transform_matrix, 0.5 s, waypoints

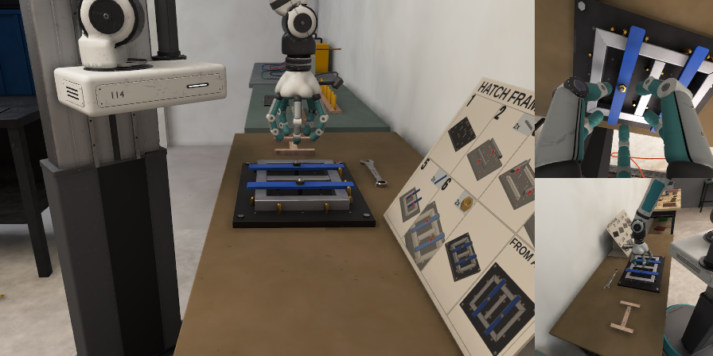R 276 333 990, 0 -1 -100, 19 -98 1, 65, tips 0 -41 147, 38 -13 147, 24 33 147, -24 33 147, -39 -13 146. Base. Camera 1029 -380 1255, -72 60 -34, 64 77 -1
matrix: 0.982 0.186 -0.001 0.276 0.186 -0.982 -0.007 0.333 -0.003 0.007 -1.000 0.990; gripper: 0.065; thumb: 0.000 -0.041 0.147; index: 0.038 -0.013 0.147; middle: 0.024 0.033 0.147; ring: -0.024 0.033 0.147; little: -0.039 -0.013 0.146
base: 0.000 0.000 0.000

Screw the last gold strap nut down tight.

done
